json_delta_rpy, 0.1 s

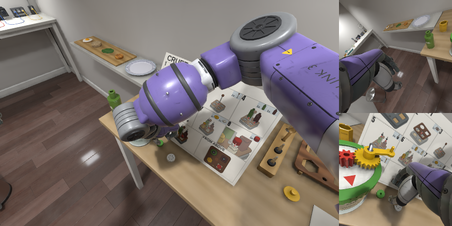R 415 -64 967, 6 0 -100, 48 -87 3, 36, tips 15 21 124, 24 72 125, 6 72 125, -10 40 66. L 392 333 1153, 0 0 -100, -100 -8 0, 28, tips 15 -25 124, 24 -68 125, 6 -68 125, -10 -41 66. Base. Head -12 46. Camera 104 -17 1418, 68 -14 -72, -21 -98 0

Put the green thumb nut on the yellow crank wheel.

{"right": {"position": {"x": 3.7, "y": 3.0, "z": -7.0}, "rotation": {"roll": -0.1, "pitch": -0.3, "yaw": 0.0}, "grip": 0.38}, "left": {"grip": 0.30}}
